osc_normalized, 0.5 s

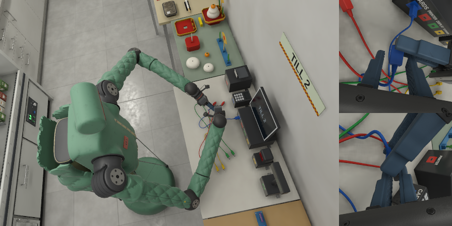R 724 217 941, 15 75 -64, 11 63 77, 12. L 698 228 940, 58 -53 -61, -4 -77 63, 34. Base. Camera 479 -551 2468, -5 47 -88, 97 -17 -15

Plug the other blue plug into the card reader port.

[-0.003, 0.001, 0.002, 0.000, 0.000, 0.000, 1.00, 0.003, -0.002, -0.001, -0.003, 0.000, -0.001, 1.00, 0.000, 0.000, 0.000]
